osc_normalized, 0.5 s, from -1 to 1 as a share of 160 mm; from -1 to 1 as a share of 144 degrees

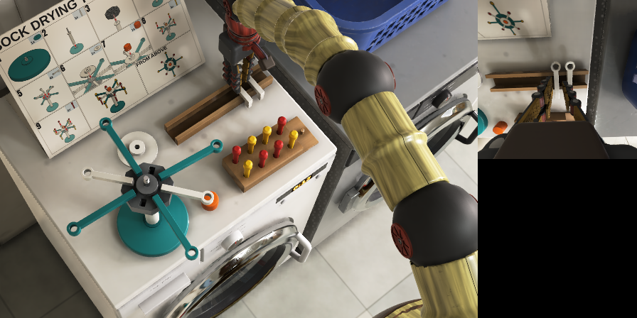R 717 -358 73, -1 0 -100, -23 -97 0, 22. Base. Camera 253 343 1496, 22 -35 -91, -78 -62 5

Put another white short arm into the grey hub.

[0.002, 0.002, -0.077, 0.000, 0.000, 0.000, 0.67, 0.000, 0.000, 0.000]
